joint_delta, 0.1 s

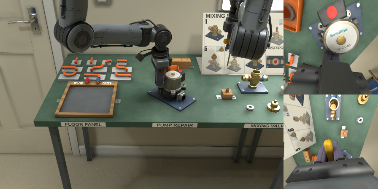R joints -17 -8 15 117 -21 -99 -95, 321 -280 198, 0 0 -100, -99 -17 0, 21. L joints -5 13 -47 94 -27 -80 -4, 237 25 80, 0 0 -100, -98 -21 0, 8. Torso joints 691. Base. Camera -767 89 701, 83 1 -56, 1 -100 0

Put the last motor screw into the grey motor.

R500500500500500500500494 L504501495492504507501492
